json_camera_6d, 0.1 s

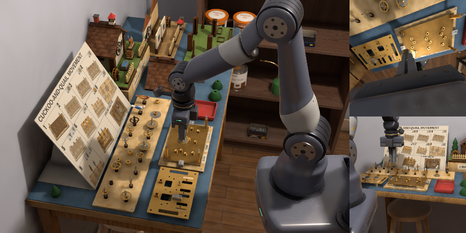R 24 56 1510, 0 76 65, 21 -64 74, 5. Camera 1160, 0 -76 -65
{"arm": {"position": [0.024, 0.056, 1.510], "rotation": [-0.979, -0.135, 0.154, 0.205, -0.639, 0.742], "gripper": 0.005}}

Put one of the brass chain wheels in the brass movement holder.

{"arm": {"position": [0.053, 0.054, 1.525], "rotation": [-0.979, -0.133, 0.157, 0.206, -0.641, 0.739], "gripper": 0.000}}
